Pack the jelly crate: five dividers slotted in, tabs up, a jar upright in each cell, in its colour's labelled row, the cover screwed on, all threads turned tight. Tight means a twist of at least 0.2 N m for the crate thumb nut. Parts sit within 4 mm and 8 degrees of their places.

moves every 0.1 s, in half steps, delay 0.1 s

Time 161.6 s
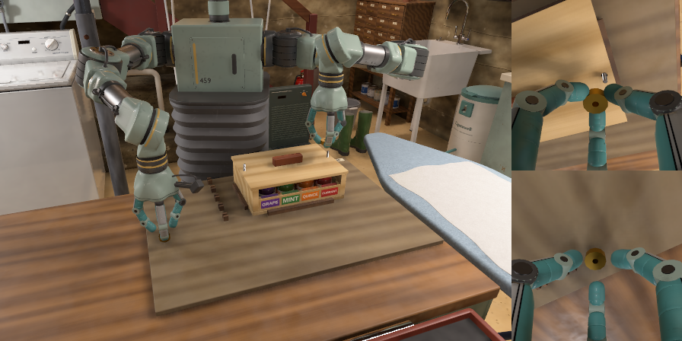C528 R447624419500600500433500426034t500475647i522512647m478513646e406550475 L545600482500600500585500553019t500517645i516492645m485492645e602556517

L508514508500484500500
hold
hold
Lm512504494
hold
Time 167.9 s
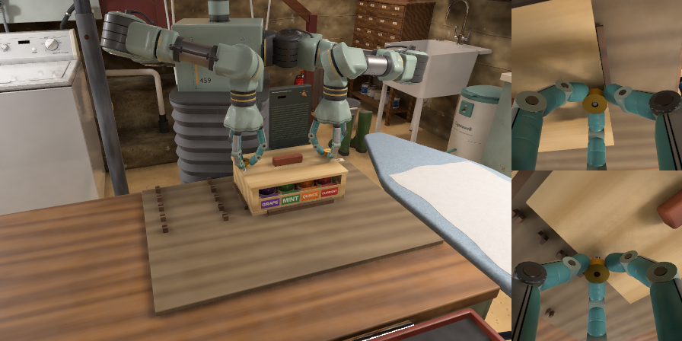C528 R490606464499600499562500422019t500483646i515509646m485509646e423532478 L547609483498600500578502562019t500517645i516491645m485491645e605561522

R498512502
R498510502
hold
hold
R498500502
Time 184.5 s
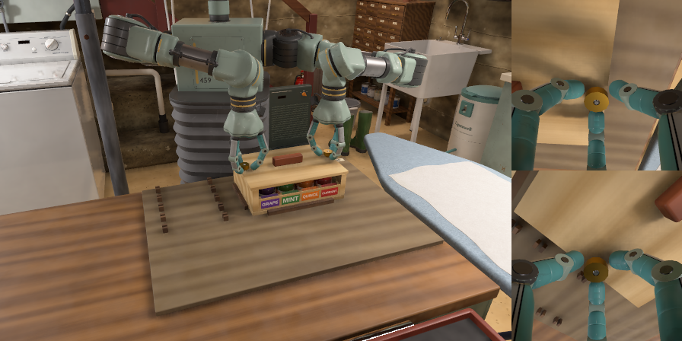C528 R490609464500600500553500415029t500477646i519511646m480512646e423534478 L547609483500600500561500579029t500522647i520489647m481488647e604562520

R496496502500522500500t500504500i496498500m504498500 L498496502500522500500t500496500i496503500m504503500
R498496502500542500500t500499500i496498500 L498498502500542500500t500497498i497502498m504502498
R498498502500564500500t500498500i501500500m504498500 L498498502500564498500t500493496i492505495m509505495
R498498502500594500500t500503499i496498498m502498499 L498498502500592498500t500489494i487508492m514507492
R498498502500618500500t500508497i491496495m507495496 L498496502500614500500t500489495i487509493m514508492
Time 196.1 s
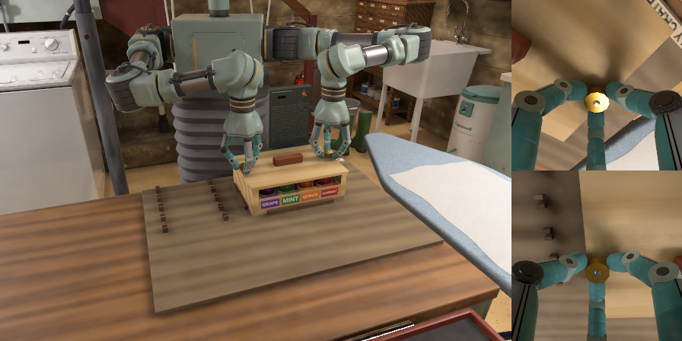C528 R490609464500600500598500482023t500480647i517511646m484510646e421561475 L546609483500600500499500600024t500520647i518490646m483489647e605546521

R498498502500374500500i502500500 L498498502500372500500m498499500
R498498502500370500500m499501500 L500496502500368500500t500501500
R498498502500370500500 L498496502498368500500
R498496502500370498500m499502500 L498496502498366500500i500499500
R498496504500370498500m499501500e498474500 L498498502500368500500
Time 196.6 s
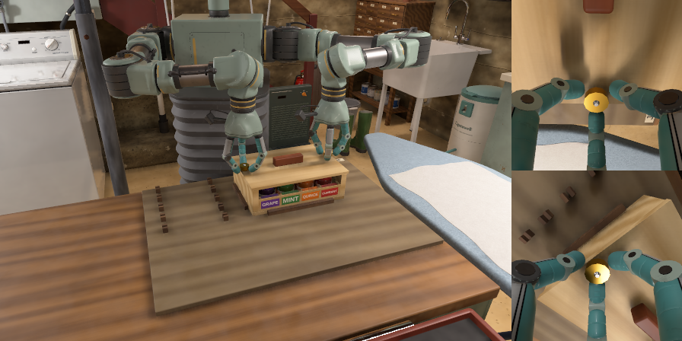C528 R490609464500600500572500569027t500478647i519511646m483511646e421553475 L547609483500600500418500557030t500523647i520489646m480488647e605549521

R498496502500370498500 L498498502500368500500
R498498502500370500500t500499500m498500500 L498496502500368500500e496510496
R500496502500370500500 L496496502500368500500
R506496504500368498500m501501500 L498498502500368500500
R512498508500366496500t500502499m505501500 L502500502500366500500
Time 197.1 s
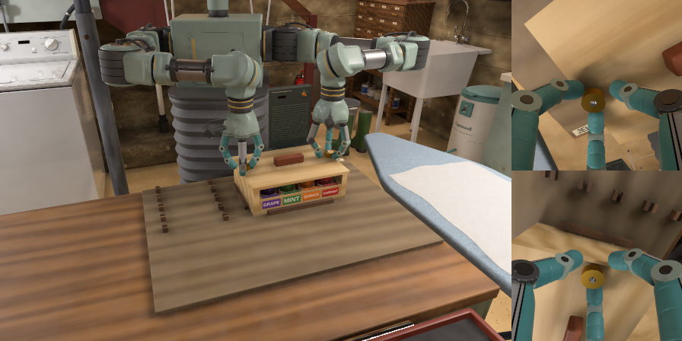C528 R488609463499600501482499598033t500476647i519511646m475510646e420546475 L546609482500600500409500460031t500523647i520488646m480488647e605551521

R520498511500364496500m509500500e512486502 L504500504500366500500
R527498517498366496500t500504498i497499499m510502498 L506498506500372500500
R508498508498392500500t500499500i501501501m504501500 L504498506498394500500
R498496502498420500500m501501501 L498496502500422500500
R492496500500454498500i502501501 L492496500500456500500
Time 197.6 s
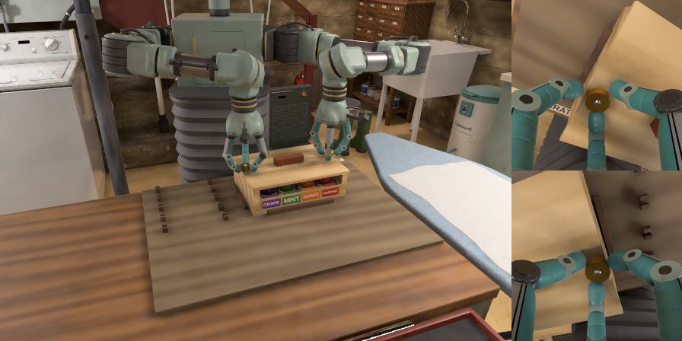C528 R491609464500600500409500540028t500479646i519511646m480512645e422541475 L548609483500600500483500401031t500523647i520488646m480488647e605554522

R492498498500480498500
hold
hold
R500498504m500501500
hold
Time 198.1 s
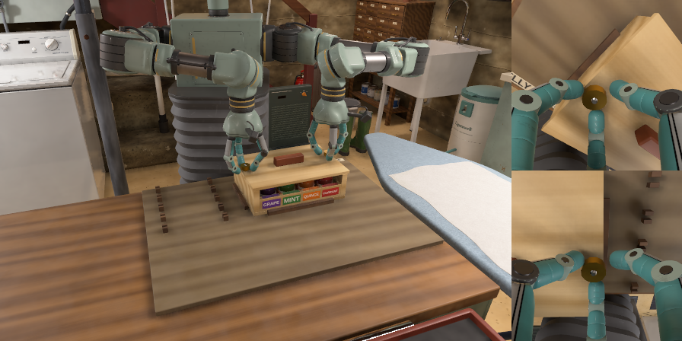C528 R490609464500600501402500521030t500477646i520512647m480512647e421540475 L546609482500600500502500400031t500523647i520488646m480488647e605555521

hold
R496498502500504500500t500504501i495497500m504497500 L496496502500504498500t500494500i496503500m504503500
R498498502500508500500 L496496502500508498500
R498498502500514500500t500505500 L496496502500514500500t500494500m505503500
R498498502500522500500t500502499 L498498502500522500500t500496500i496502500m505503500
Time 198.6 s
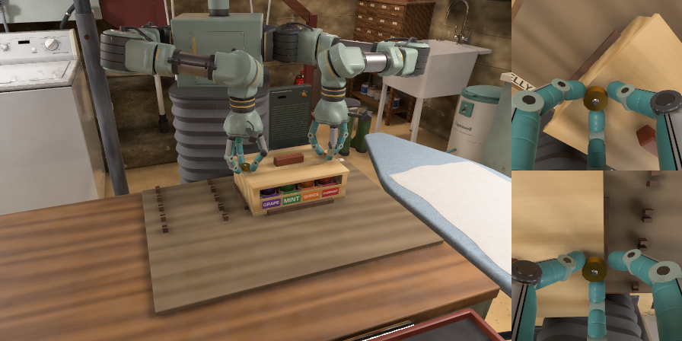C528 R490609464500600501403500523025t500479647i517510647m482510647e421540475 L546609483500600500500500400024t500519647i518490646m482490647e605555521

R496500502500542500500t500505498i496497498m504497498 L498498502500540500500t500497498i496502498m504502498
R496500502498564500500t500508496i490494495m509494495 L498498502500564500500t500495497i494504497m506503497
R496498502498592500500t500512495i487493493m513492493 L496498502500590500500t500494497i494505496m507503496
R496498502500612500500 L498498502500610500500t500493497i492506496m508503496
R496498500500624500500 L498496502500622500500m509504495
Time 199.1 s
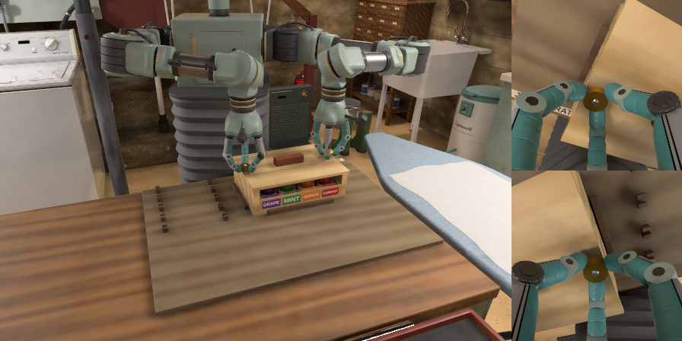C528 R491609464500600500418500557019t500481646i514508646m485508646e421542475 L547609483500600500464500407020t500517646i516490646m485492646e605554521

R496498500500628500500e502534498 L498496502500628500500t500493497i491507495m510504495e500482498
R496498500500630502500 L498496502498628500500t500492496i490508494m511505494
R496498502500630500500 L498496500498628500500t500491496i489509494m512505494
R494498502500630500500 L496496500500628500500m513505493
R494498502500630500500 L496496500500628500500t500491496i489509494
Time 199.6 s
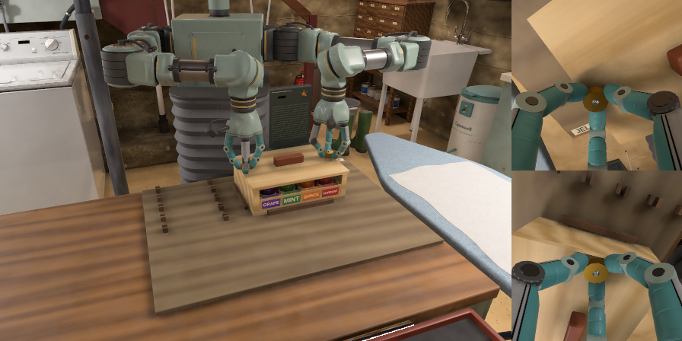C528 R491609464500600500501500600019t500482646i514509646m485509646e421548475 L547609483500600500403500476019t500516646i516490646m485492646e605551521

R494498502502630500500 L496496500500628500500
R494498502502630500500 L496496500500628500500
R494498502500630500500 L496496500500628500500
R494500502500630502500t500509496i489492493e512538502 L496496500500628500500
R494500504500630502500 L496496500500628500500e498484498
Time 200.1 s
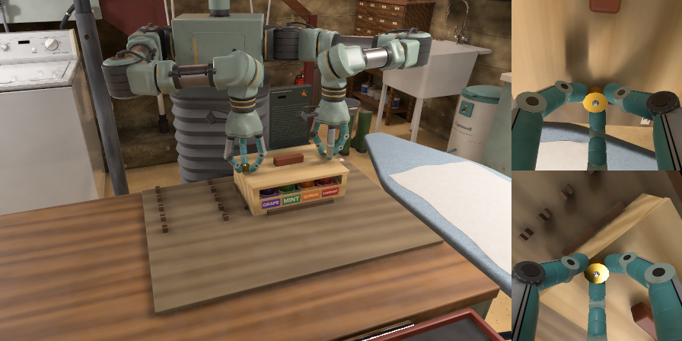C528 R491609464501600500585499553019t500482646i514509646m485509646e420555475 L547609483500600500427500568018t500516646i515490646m485492646e605548521

R496500504502624500500 L494498500500624500500i490510494m514504494
R494498504502604500500 L494496500500604500500
R496500504500578500500 L494498502498576500500
R496500504500544500500 L496498502498544500500i491510494m515502493
hold
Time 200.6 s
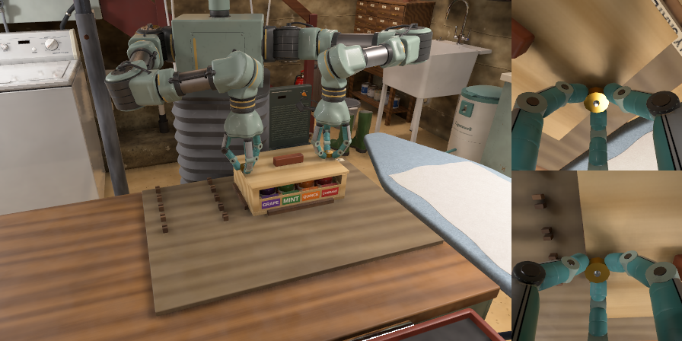C528 R491609464500600500595500470019t500482646i515509646m486510646e421562475 L547609483500600500503500600018t500517646i514490646m484493646e605546521

hold
hold
R496498504500494502500t500507497i490495495m508493495 L494498502500494500500t500493497i493508496m511503495
R498498504500484502500t500502499i496498499m503498499 L494498502500484500500t500498499i498503499m504501499
R498498504500458500500t500499500i501500500m499500500 L494496502500460500500t500501500i501500500m499500500
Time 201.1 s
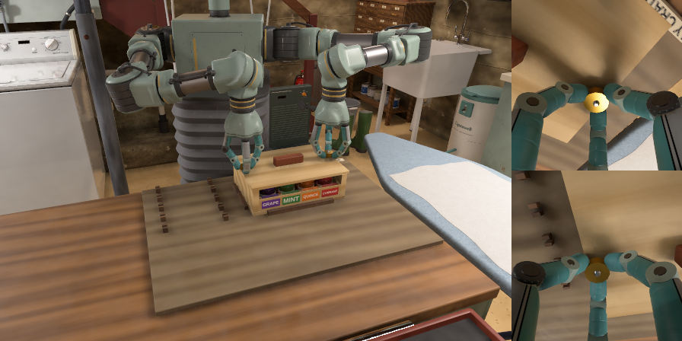C528 R491609464500600500593500462019t500482646i516509646m486510646e421562475 L547609483500600500511500599019t500517646i514490646m484493646e605546521

R498498504500430500500t500498500i502501500m498501500 L496496502500432500500t500502500i502499500m498499500
R496498504500398500500t500497500i504501500m498502500 L496496502500406500500t500503500i503498500m497498500
R496498504500376500500t500497500m499503500e500474498 L496496502500392500500t500503500i503498500
R498498504500364500500 L498498502500386500500i501499500
R500496502500360500500i502500500m499502500 L498498502500384500500
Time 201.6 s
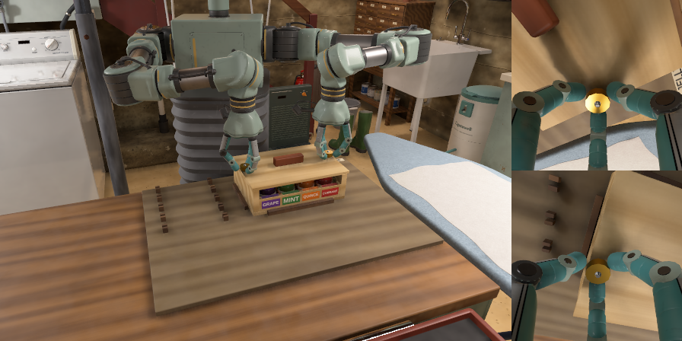C528 R490609464500600500598500518026t500479646i518511646m483511646e421558475 L546609482500600500460500592026t500521646i517488646m481491646e605547521

R498496502500360500500 L500498504500384500500
R498496502500358500500m500502500 L498496504500384500500
R498496502500358500500m499501500 L498494502498384500500t500501500i501500500m500499500
R498496502500364500500t500499500m499500500 L496496502500384500500i502500501m500498500
R498496502500388500500i500501500m498499500 L498496502500384500500t500501500e498506498
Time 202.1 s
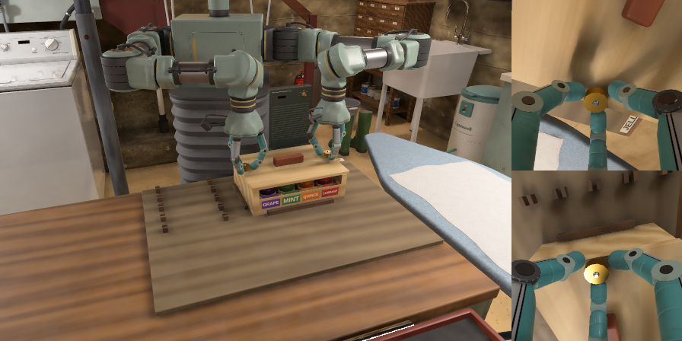C528 R490609464500600500529500596028t500478646i520511646m482513646e421549475 L546609483500600500403500526027t500522647i518488646m480490646e605550521

R498496502500420498500e504492500 L498496502500388500500t500501500
R498496502500456498500 L498496502500406498500i501500500
L498498502500428498500
R496496504500496500500 L498496502500458500500i501500500
Rm499500501 L498496502
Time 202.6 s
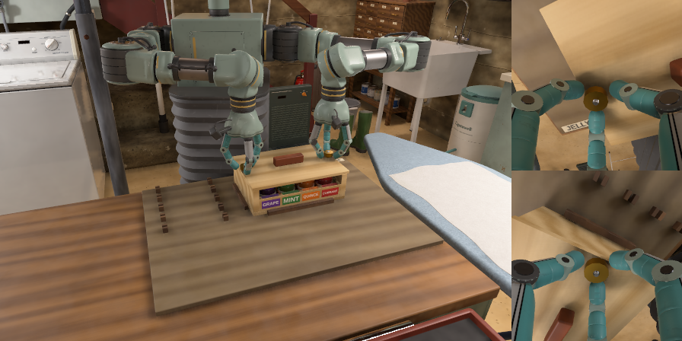C528 R491609464500600500472500596030t500477646i520512646m480512646e421546475 L547609483500600500413500450030t500523647i520488647m480489646e605551521

R498496502
hold
R498498502
Rt500503501i498498501m504497500 Lt500496500i496502500m503502500
R498498504500504500500t500504501i497498501m505497500 L496496502500504500500t500495500i496503500m504502500
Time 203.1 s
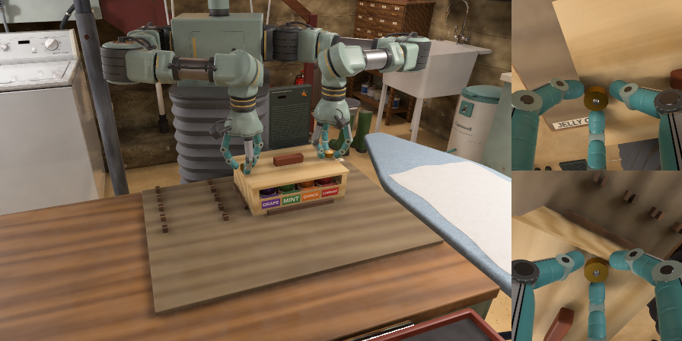C528 R491609464500600500472500596030t500477646i520512646m479512647e421546475 L547609483500600500418500443030t500523647i520488647m480489646e605552521

R498498502500508500500t500505500 L496496502500508500500t500495500i496503500m504502500
R498498502500514500500t500506500i495497500m505497500 L498498502500514500500t500495500i495503500m504502500
R498498502500522500500t500504498i496498498m504498498 L498498502500522498500t500499499i497502498m502501499
R496498504500540500500t500509496i489494495m511493494 L498498502500542498500t500495497i491505495m508504496
R496500504500562500500t500514492i484491490m517489489 L496500502500564500500t500491495i487508492m513507493
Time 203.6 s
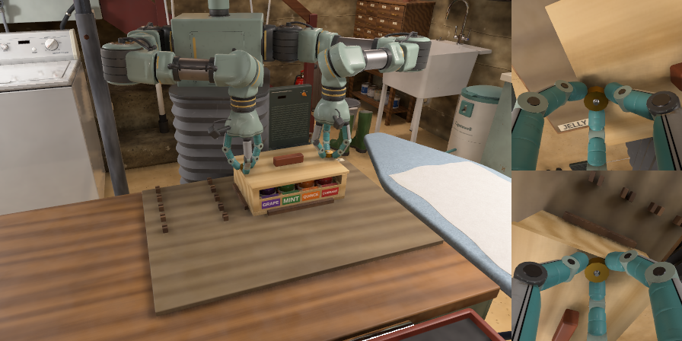C528 R491609464500600500482500598021t500482647i516509647m485510647e421546475 L547609482500600500413500452021t500518647i516490647m484491647e605551521

R496500504500586500500i483492490 L496500502500588500500t500489495i486510492m514507492
R498500502500604500500i484493491 L496500504500606500500t500490496i488510493m514507493
R498502504500612500500 L498500504500616500500t500489495i488512492m517506491
R498502502500616500500t500513494i483493491m516488490 L498502504500620500500t500488494i487513491m519506490
R498504502500616500500t500515492i481492489m518487488 L498502502500620500500t500487494i485517490m521504490
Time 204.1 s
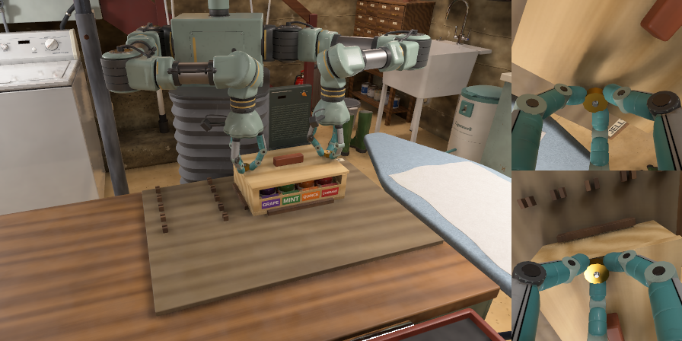C528 R491609464500600500550500586018t500483646i515507646m486510646e421551475 L546609483500600500403500522018t500516645i513487645m484496645e605550521

R498504502500612500500t500515493 L498502500500618500500i487519490m521501491
R498504502500596502500i481493490 L498502500500600500500t500487494i489521490m521498492
R496504502500572502500m517486489 L498502500500576500500i491524490m522496491
R496506502500542500500 L498502500500544500500
R496506502500520500500i480495490m516485489 Li492526490m524493491
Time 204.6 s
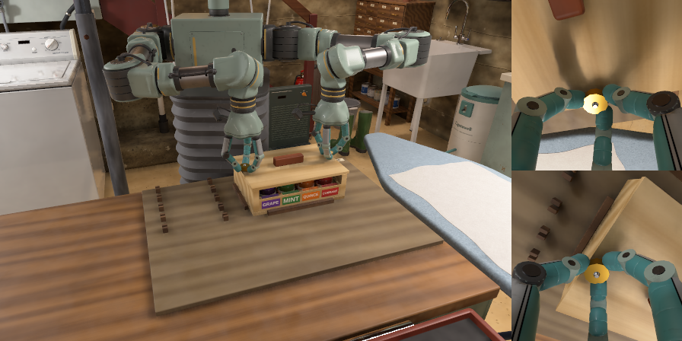C528 R491610464500600500595500530018t500483646i516506645m487510646e421556475 L547610483500600500445500583017t500515645i510485645m483500644e605548521

Lt499487493i493527489m524492491
hold
Ri479496490m515483489
L498502500500504500500
R498504502500510500500e504516502 L496502500500512500500
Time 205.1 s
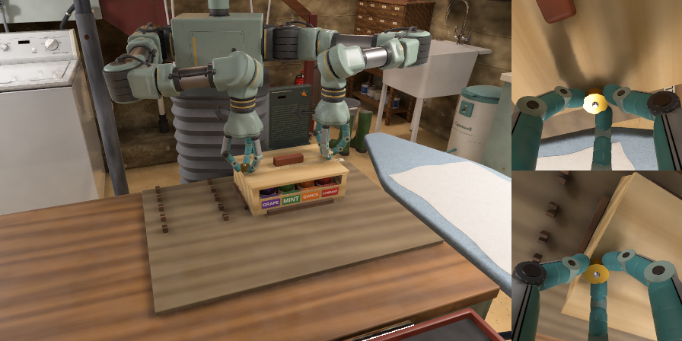C528 R491610464500600500597500525017t500483646i515506645m486510646e421557475 L547610483500600500448500586017t500516645i511486645m483499644e605548521

R498504502500522500500i479497490 L496502500500524500500
R496506502500536500500 L496502500500536500500
R496506502500540502500 L498502500500544500500
R496506502502542502500 L498502500500544500500t499487493m525491490
R498506502502538502500 L498502500500540500500t499487493
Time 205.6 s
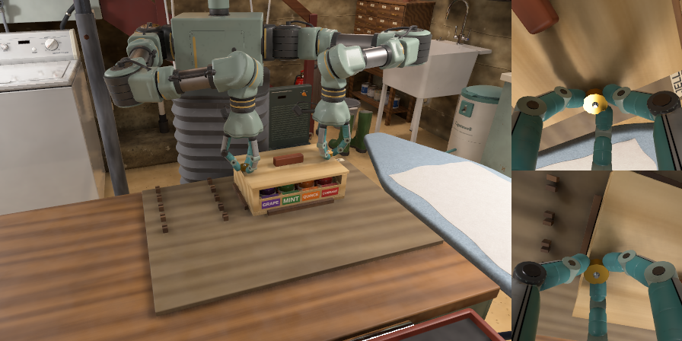C528 R491610464500600499600500505018t500483646i515507645m486510646e421559475 L547610483500600500468500595018t500516645i510485645m483500644e605547521

R496506502502528500500i479497490m515482489 L496502500500528500500t499487493i492527489
Lt499486493m523490492
R496506502500504500500 Lt498486493
Ri479498490 L492502498500504498500t498486493
Lt498486493
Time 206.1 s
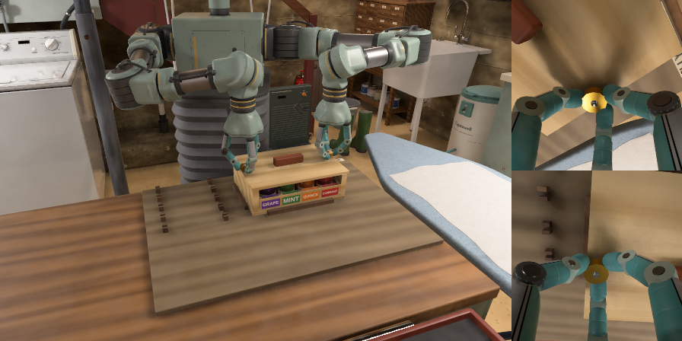C528 R491610464500600500599500489018t500483646i515507645m486510646e421561475 L547610483500600500482500598017t500515645i511484645m485502643e605547522

Lt498486493
R496506502502502500500i478499490m514481489 L492502498500504500500t498486493
R496506502502512500500 L492502498500514500500t498486493
R496506502502524500500 L492502498500526500500t498486493m522489492
R496506500500534502500 L492502498500536500500t498486493
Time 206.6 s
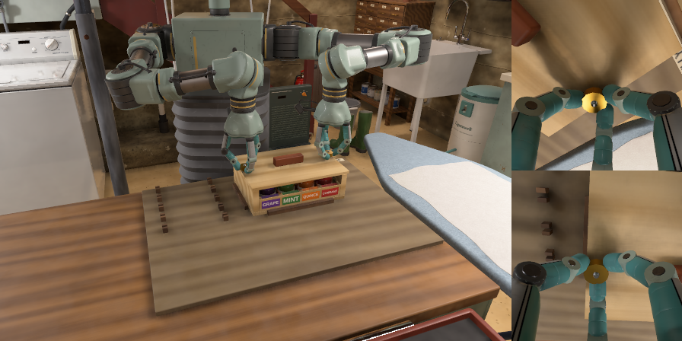C528 R491610464501600500599499485018t500483646i515508645m486510646e421561475 L547610483500600500486500599017t500515645i510484645m485502643e605547522

R496506500500540502500 L492502498500542500500t498487493
R496506502500542500500 L492502498500544498500t498487493
R496506502500540500500t500515492i479499490m513479488 L492502500500542498500t498487493
R496504502502528500500i484493491 L492502502500530500500t498486493
R496504504 Lt498485493
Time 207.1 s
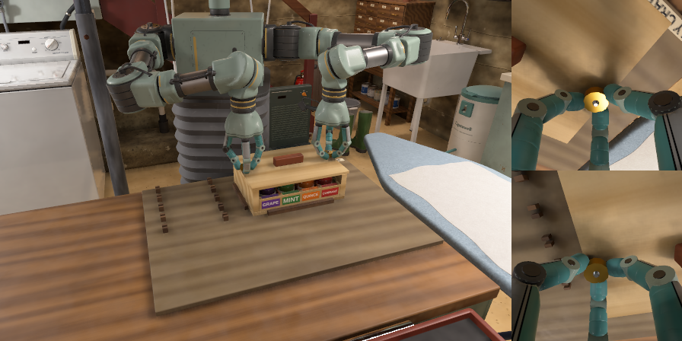C528 R491610464500600499591500458017t500483646i511512645m487510645e422563476 L547610482500600500515500599017t500516645i508484644m485496645e605546521

Lt498485493i495528491m523495490
Ri484491491m510480490 Lt498486493i495528490
Lt498486493m524495490
Rt500513494i488493494m511488493 Lt498486493
R496504506500496500500t500504498i496498498m503495498 Lt498485493
R496504506500486500500t500499500i500501500m499500500 Lt498486493
R496504506500460500500t500498500i502501500m498501500 Lt498486493
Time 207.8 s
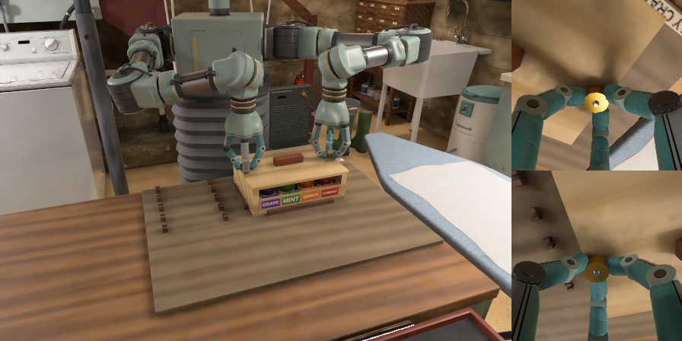C528 R491610464500600500589500455018t500482646i512512645m488510645e422563476 L547610483500600500519500598017t500516645i512487645m484496645e605546522

R496504504500432500500t500496500i503501500m497501500 Lt498486493
R496502502502406500500i504501500 Lt498486493
R496500502502392500500 Lt498486493
R496498504500384500500i504500501m499503501 Lt498486493
R498498504500382500500 Lt498486493
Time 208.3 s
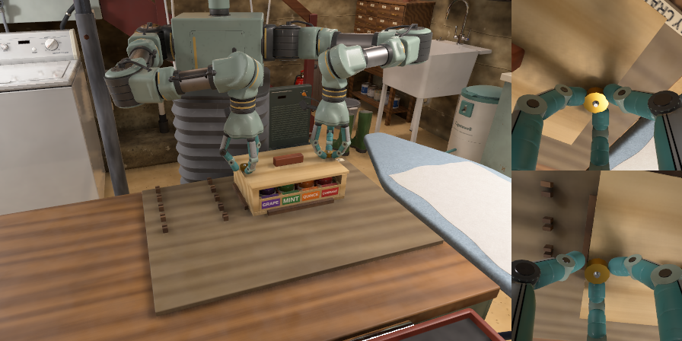C528 R491610464500600500600500505025t500478646i514514645m484509645e421559475 L547610483500600500519500598017t500516645i512487645m484496645e605546522

R498498504500382500500 Lt498486493
R498498502500384500500i501500501m501503500e504474498 Lt498486493
R498496502500384500500 Lt498486493e496492496
R496496502500384500500i499500500 Lt498486493
R496494500500384500500 Lt498486493
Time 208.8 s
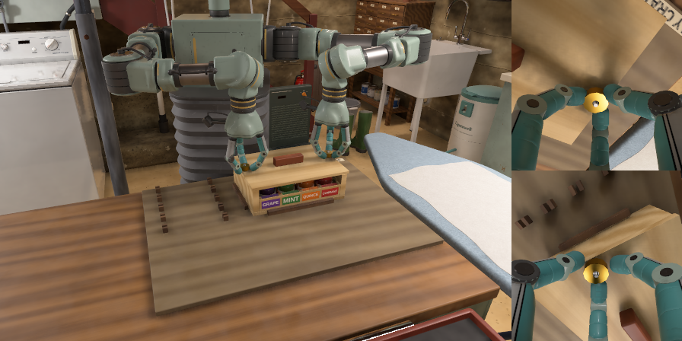C528 R491610464500600500558500581026t500478646i516514645m484512645e421552475 L547610483500600500519500598017t500516645i512487645m484496645e605547522

R496494500500388498500m500499500 Lt498486493
R498496502500406498500i501499501m498499501 Lt498486493
R498496502500428498500t500499500i503498501m497499501 Lt498486493
R498496502500458500500m497499501 Lt498486493
Ri503499500 Lt498486493
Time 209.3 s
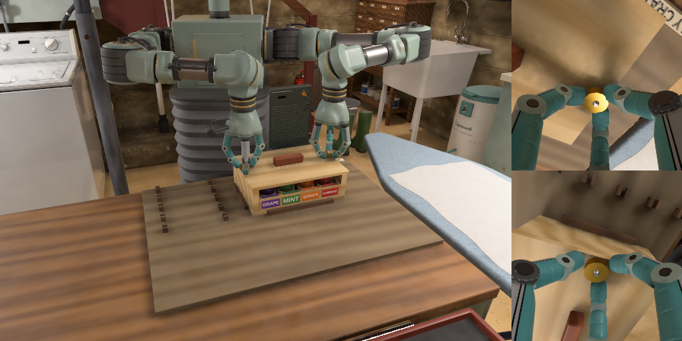C528 R491609464500600500484500599028t500477646i517513646m483512646e421546475 L547610483500600500519500598017t500516645i512488645m484496645e605545522

Rm498500500 Lt498486493
R496498502 Lt498486493
Rm499500500 Lt498486493
Lt498486493
Lt498486493
R498498502500502500500t500504500i497497500m503498500 Lt498486493
R498498502500506500500 Lt498486493
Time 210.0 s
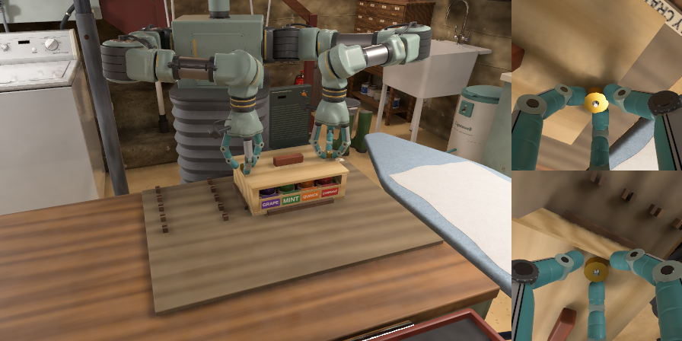C528 R491609464500600500476500597030t500477646i520512646m480511646e421545475 L547610483500600500519500598017t500516645i512488645m484496645e605545522

R498498502500510500500t500504500 Lt498486493
R498498502500516500500t500504500i496498500m503498500 Lt498486493
R496498502500530500500t500504500m503498500 Lt498486493
R496500502500552500500t500499500i496498500m503498500 Lt498486493
R496502502500576500500t500503498i496498498m504498498e504530498 Lt498486493
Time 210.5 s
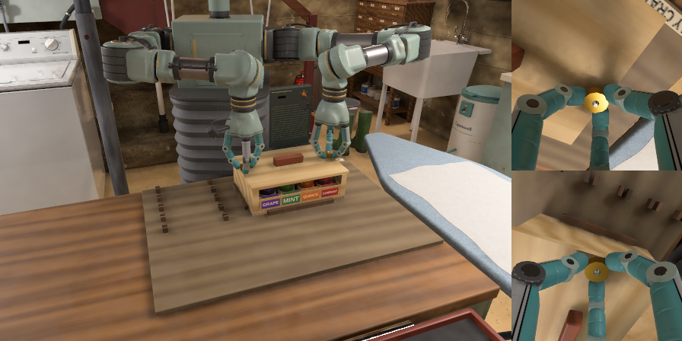C528 R491609464500600500489499599021t500481647i516509647m484509647e421546475 L547610483500600500519500598017t500516645i512488645m484496645e605545522

R498502504500596500500t500510495i489494494m511494494 Lt498486493e498508494
R498502502498608500500t500515493i484492490m516490490 Lt498486493
R498502502498612500500t500512495i485495493m513490493 Lt498485493
R498502502500614500500t500512495i482497492m512487492 Lt498486493
R498502502500614500500t500513494i479499491m511483491 Lt498486493
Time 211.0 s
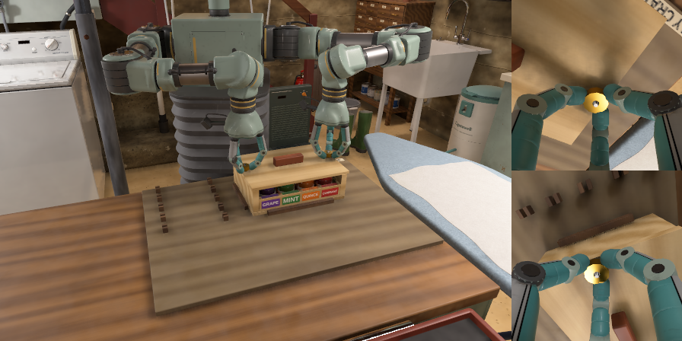C528 R490610464500600500561500579019t500483646i517503645m489513645e421552475 L547610483500600500519500598017t500516645i513488645m484496645e605546522

R498504502500606500500t500515492i477500489m510480490 Lt498486493
R498504500498586500500i480501491m509478490 Lt498486493
R498502498500558500500i481503492m507476491 Lt498486492
R498502498500530500500i482505493m505473491 Lt498486493
Lt498486493
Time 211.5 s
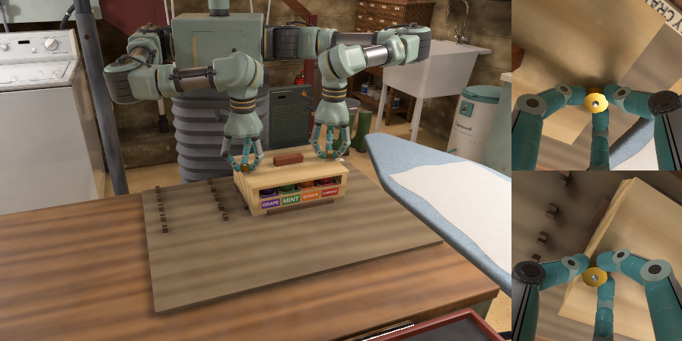C528 R490610465500600500597500525016t500483646i513501643m493516643e421557475 L547610483500600500519500598017t500516645i513488645m484496645e605546522

Rt501515493i482507494 Lt498486493
Lt498486493
Rt501515492i482508493 Lt498486493
R498502496500508500500 Lt498486493
R498502496500520500500t501516492i481509493 Lt498486493
R498502496500532500500 Lt498486493
R498502496498540500500 Lt498486493
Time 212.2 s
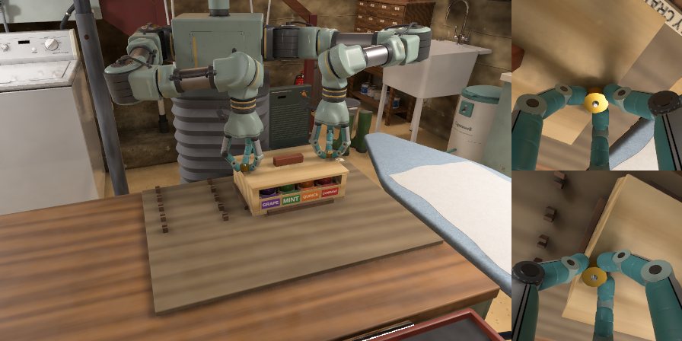C528 R491610465500600501598500520016t500483646i513502644m493516643e421558475 L547610483500600500519500598017t500516645i513488645m484496645e605546522

R498502496498542500500 Lt498486493
R496502496498542500500 Lt498486493
R496502496500536500500 Lt498486493
Rt501517491m503472491 Lt498486493
Rt501516492i486501494m503473492 Lt498486493
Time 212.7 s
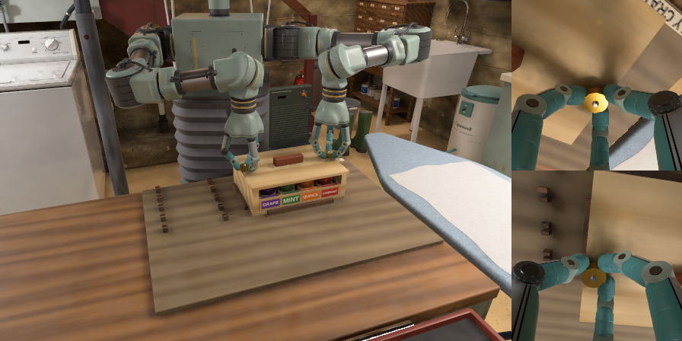C528 R491610465500600500600500491015t500482646i509508644m493516643e422560475 L547610483500600500519501598017t500516645i513488645m484496645e605546522

Rt501516492i491495495 Lt498486493
Rt501517492i492493496 Lt498486493
Rt501517491 Lt498486493
R492502494498508500500t501517491i492493495m502474492 Lt498486493
R492502494498518500500t501517491i493493495 Lt498486493
R492502494498530500500t501517491 Lt498486493
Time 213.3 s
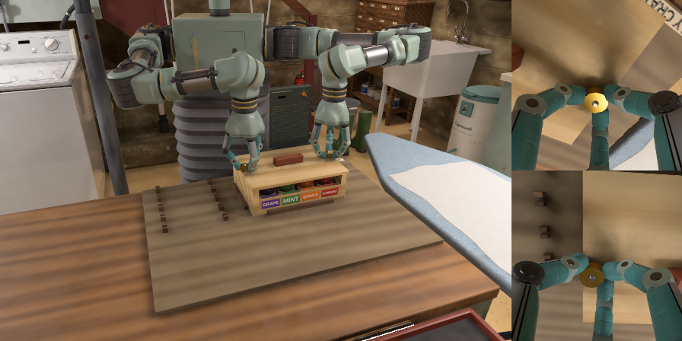C528 R491610465500600501599500484015t500482646i506511644m493515643e422561475 L547610483499600500519501598017t500516645i513488645m484496645e605546521

R492502494500538500500t501518491i493493495 Lt498486493
R492502496500544500500t501518491i492493495 Lt498486493
R492502498500544500500t501518490i490492494 Lt498486493
R492502500500534500500t501519490m503476492 Lt498486493
R492504502500520500500t501520490 Lt498486493
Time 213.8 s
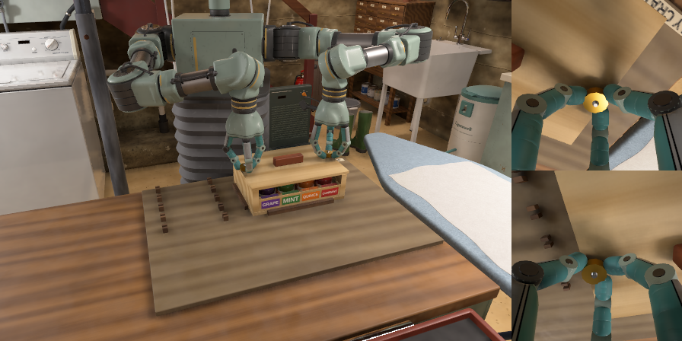C528 R491610464500600500590500457018t500480647i513509645m492513644e422562476 L547610483500600500519500598017t500516645i513488645m484496645e605546521

R494504504t501520490i485493493m501477493 Lt498486493
Rt501520490 Lt498486493
Rt502520489 Lt498486493
Rt502520490 Lt498486493
R494504504502504500500t501511495i492496497m504492497 Lt499493497i493511496m512499496
R494504504502506500500t500501500i499500500m501500500 L494502502500504498500t500501500i499500500m501500500
Rt500498500i501501500m498501500 Lt500502500i501499500m499499500
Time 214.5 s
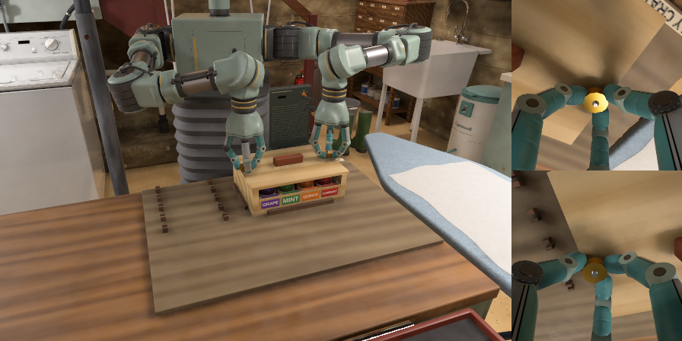C528 R491610464500600500588500453018t500480647i514509645m493513643e422563476 L547610483500600500519500598017t500516645i513488645m484496645e605546521

Rt500497500i502501500m496500500 Lt500503500i503499500m498497500
Rt500495500i503501500m495500500 Lt500503500i505499500m498496500
Rt500491500i509504501m489502501 Lt500509501i510498501m493492501
R494490502t500482499i520509502m477506502 L498490502t500521501i521493501m484486501
R496470504500498500500t500481499i528514502m467510502 L498470502500496500500t500530501i529489501m476481501
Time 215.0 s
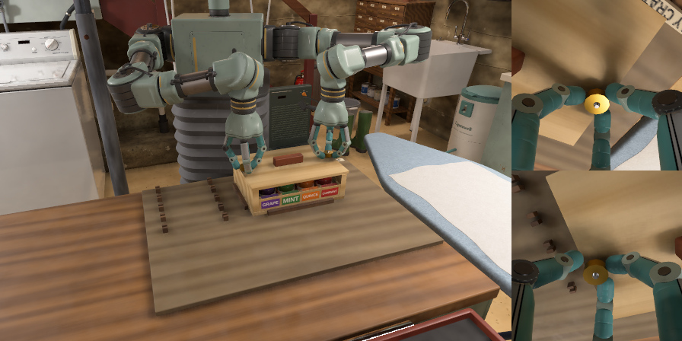C528 R491610464500600500587500451027t500474647i516511644m490517643e422563476 L546610483500600500521500598025t500520645i515486645m480495645e605545521

R492446504500494500500t500487500i528514501m467509501 L502448506500494500500t500525500i524490500m480483500
R484426507500488500500i510506501m487502501 L508428514500488500500t500508500i509496500m493492500
R470422509500480500500t500499501i499500501m500498501 L517422525500480500500t500498501i499500501m501499501
R460428511500470500500m506497501 L523428533500470500500t500495501i496502501m504502501
R450436512500462500500i496498500 L529436539500462500500
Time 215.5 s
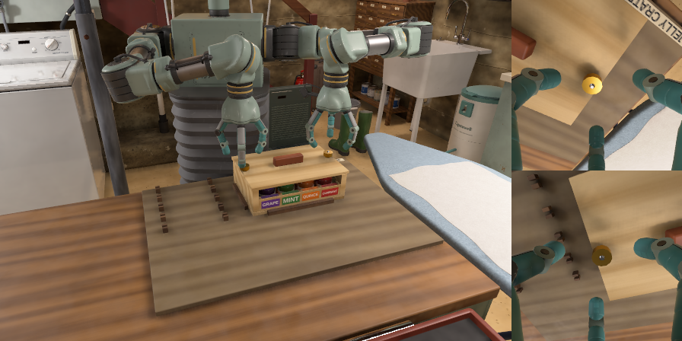C528 R488599464500600500590500456077t500456647i542524646m458523646e420555475 L548599484500600500515500599077t500546646i540477646m460477646e606542524

R446442512500458500500i498499500 L531442541500458500500
R442444512500456500500 L533444543500458500500t500499500
R442446514500456500500e452464504 L535446545502458500500
R446450512500460500500e456468505 L533450543502460500500
R456458511500466500500e460468507 L527456535500466500500
